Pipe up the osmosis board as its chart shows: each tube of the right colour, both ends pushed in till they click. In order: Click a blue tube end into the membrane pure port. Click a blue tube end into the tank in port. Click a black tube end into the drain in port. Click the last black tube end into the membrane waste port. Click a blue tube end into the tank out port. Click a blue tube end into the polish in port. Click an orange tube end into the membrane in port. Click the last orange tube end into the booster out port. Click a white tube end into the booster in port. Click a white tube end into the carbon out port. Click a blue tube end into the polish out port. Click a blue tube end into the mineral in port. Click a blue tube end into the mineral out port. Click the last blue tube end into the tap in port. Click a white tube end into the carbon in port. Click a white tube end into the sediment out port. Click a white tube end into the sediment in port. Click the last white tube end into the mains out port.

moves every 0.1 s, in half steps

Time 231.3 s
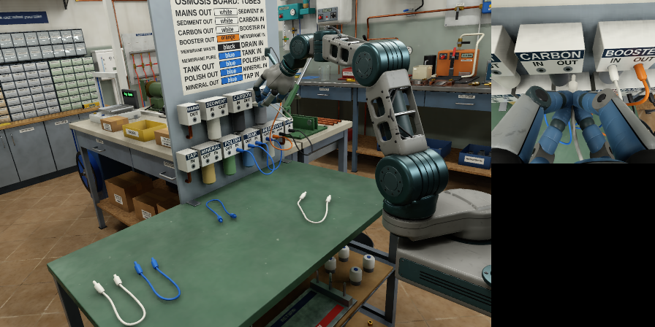C520 R511557560450566556584553512001t500490658i509500659m500511659r487500659e576524461

hold
R500500500
hold
hold
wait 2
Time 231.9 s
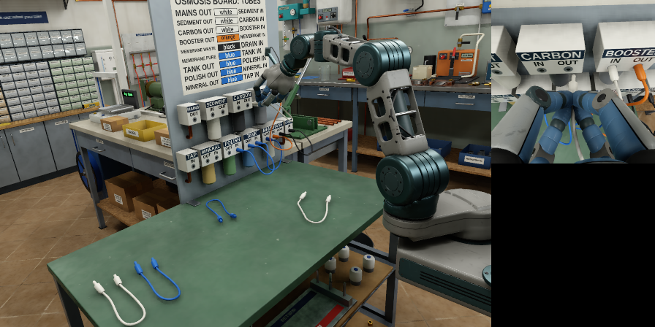C520 R511557560450565556584553513001t500490658i509500659m500511659r487500659e576524460

R494504504503494503500
R489508507506488506500
R488510509506486506500
R491508507504488506500
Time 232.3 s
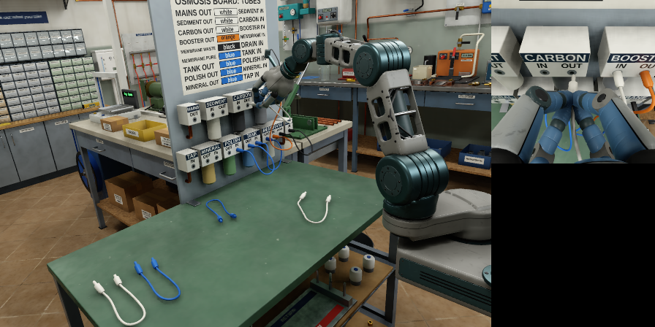C520 R509558561444562555581555520001t500490658i509500659m500511659r487500659e576524462

R494508506
R495508507501498503500
R494506504
R494506504
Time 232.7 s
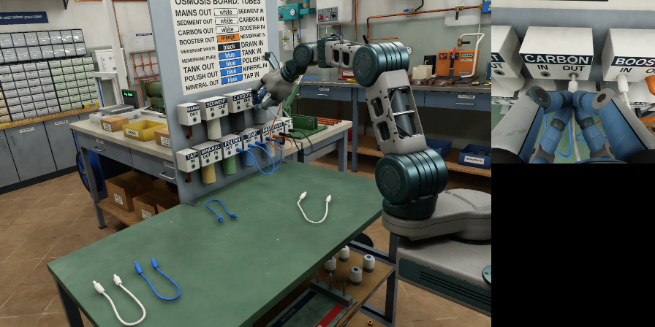C520 R507560562441560554579557523001t500490658i509500659m500511659r487500659e576525464

R494504504
hold
R499498502t500506497i487500493m500487493r512500494
Ri488500494m500488494r511500494
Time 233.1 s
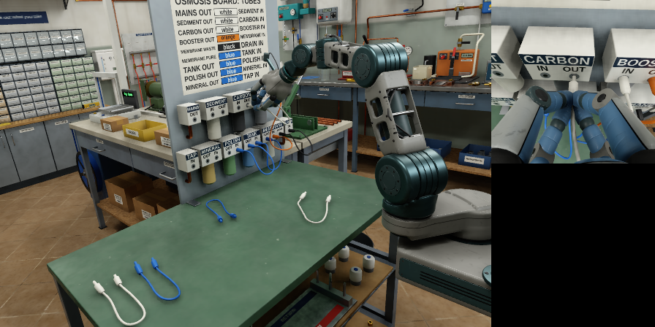C520 R507560563441560554579557523002t500490658i509500659m500511659r486500659e576525464

R499500502r512500494
Ri487500493m500487493
Rt500506497i487500493m500488494r511500494
R499500504
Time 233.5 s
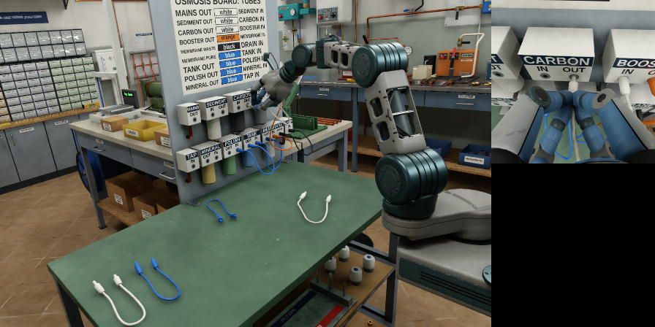C520 R507560563441560554579557523002t500490658i509500659m500511659r486500659e576525464

R496498505
R493500508
R490502509
R488502510
